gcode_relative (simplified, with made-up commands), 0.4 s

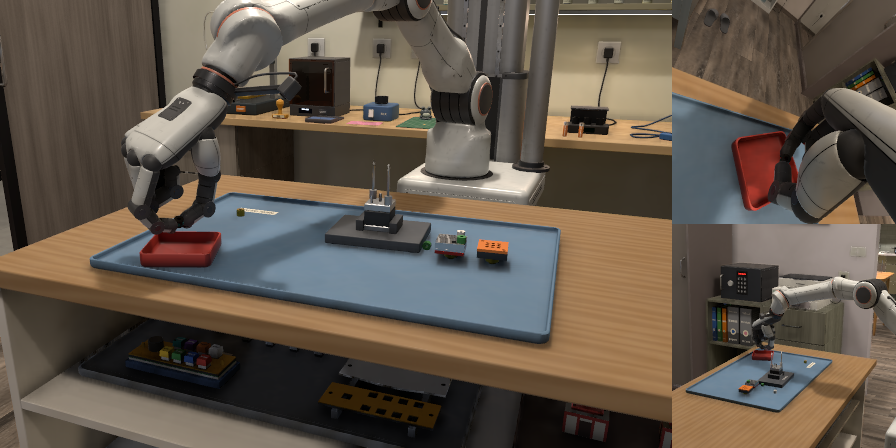R 852 -198 41, -6 -9 -99, 94 -34 -2, 0, tips 25 52 154, 26 80 157, 9 64 89, -15 61 79, -32 59 72. Base. Camera 1500 342 312, -87 -40 -30, -42 91 1

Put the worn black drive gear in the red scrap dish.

G91 G1 X1.1 Y2.0 Z-3.1
M100 (thumb) -1.0 -4.4 1.5
M100 (index) -0.2 4.0 2.0
